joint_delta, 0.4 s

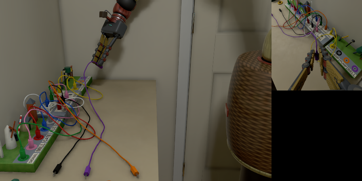R joints 24 26 43 68 51 52 60, 699 -111 148, 30 54 -79, 87 -49 0, 13. Torso joints 247. Base. Camera 343 902 433, 19 -91 -36, -98 -20 -1

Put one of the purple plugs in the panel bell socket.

R496404646553903480297487 B500500500
